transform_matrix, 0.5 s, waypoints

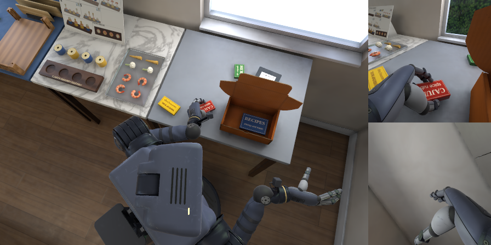R 498 -300 1090, 98 -3 -18, 3 -95 31, 96, tips 15 -12 123, 21 106 124, 4 106 125, -13 107 122, -28 104 102. L 435 267 874, 63 -5 -77, -21 -97 -12, 47, tips 16 -16 124, 24 -76 125, 6 -81 126, -10 -40 58, -21 -40 53. Base. Camera 94 -93 2010, 17 31 -94, 77 -64 -7
right matrix: 0.175 0.029 0.984 0.498 0.307 -0.951 -0.027 -0.300 0.936 0.307 -0.175 1.090; gripper: 0.096; thumb: 0.015 -0.012 0.123; index: 0.021 0.106 0.124; middle: 0.004 0.106 0.125; ring: -0.013 0.107 0.122; little: -0.028 0.104 0.102
left matrix: 0.744 -0.215 0.632 0.435 -0.240 -0.970 -0.047 0.267 0.623 -0.116 -0.773 0.874; gripper: 0.047; thumb: 0.016 -0.016 0.124; index: 0.024 -0.076 0.125; middle: 0.006 -0.081 0.126; ring: -0.010 -0.040 0.058; little: -0.021 -0.040 0.053
base: 0.000 0.000 0.000

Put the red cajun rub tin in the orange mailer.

right matrix: 0.174 0.029 0.984 0.498 0.307 -0.951 -0.027 -0.300 0.936 0.307 -0.174 1.090
left matrix: 0.679 -0.452 0.578 0.464 -0.432 -0.883 -0.183 0.221 0.593 -0.125 -0.795 0.964; gripper: 0.032; thumb: 0.017 -0.030 0.122; index: 0.023 -0.072 0.124; middle: 0.006 -0.070 0.123; ring: -0.011 -0.043 0.056; little: -0.021 -0.041 0.051
